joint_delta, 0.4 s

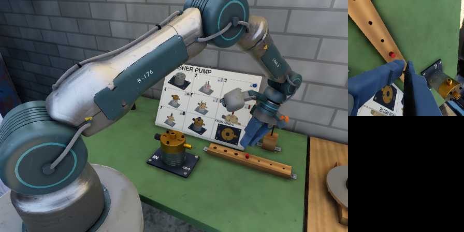R joints 32 59 71 7 73 -79, 542 -290 91, -28 31 -91, -62 66 42, 5. Torso joints 253. Base. Camera -146 -342 601, 77 37 -52, 43 -90 -2

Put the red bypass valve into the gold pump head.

R506534451497512497513 B500500500
